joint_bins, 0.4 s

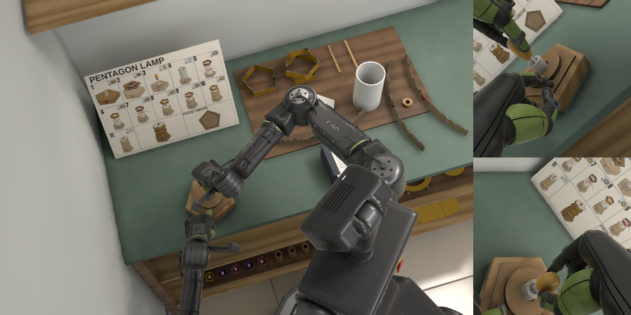R joints 79 27 -90 107 40 -94 98, 510 -87 110, 4 -2 -100, 94 -33 4, 9, tips 15 31 123, 15 64 125, 7 45 63, -10 43 56, -22 41 51. L joints 55 36 -75 106 52 -45 13, 457 11 35, 8 -14 -99, -55 82 -16, 0, tips 32 -78 94, 29 -111 121, 6 -40 64, -10 -37 58, -22 -37 55. Torso joints 391. Base. Camera -68 450 1740, 30 -36 -88, -87 -48 -9

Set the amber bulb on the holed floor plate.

128 128 128 128 128 128 128 29 117 125 129 137 131 129 128 128 130 128 127 130 128 128 129 128 128 128 127 128 129 127 0 128 128 128 128 129 128 128 128 128 128 128 128 128 128 128 128 128 128 128
